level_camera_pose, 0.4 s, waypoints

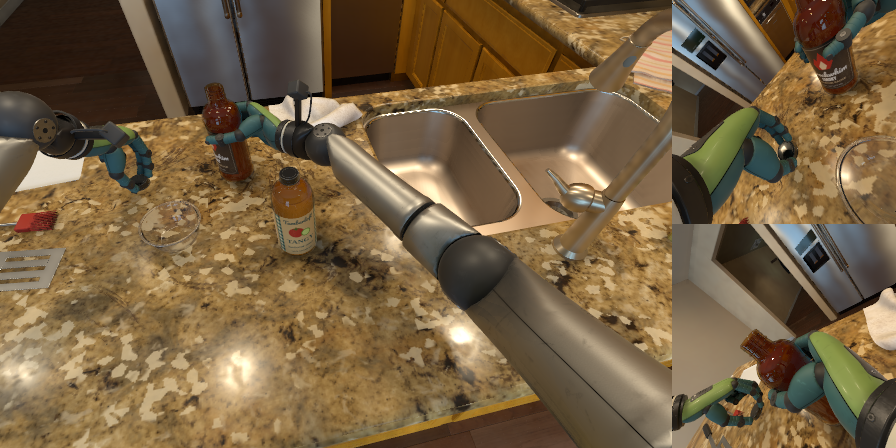R -229 403 564, -97 13 -20, -21 0 98, 45, tips 15 12 123, 20 73 125, 3 73 125, -12 77 121, -28 83 109. L -363 458 489, 1 100 2, -11 2 -99, 26, tips 15 -24 124, 23 -64 125, 7 -67 125, -10 -40 59, -21 -39 54. Head -2 50. Camera 517, 0 77 64, 100 0 0
R443601391403513480479500598045t500500500i500500500m500500500r500500500l500500500 L409615372501600502489502401026t500500500i500500500m500500500r500500500l500500500 E500500

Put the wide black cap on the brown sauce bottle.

R443595391403513479479501598031t502532494i500479495m501490497r501494499l500496501 L417599372501600501515501401011t504465487i497518493m499518492r500500499l500499498
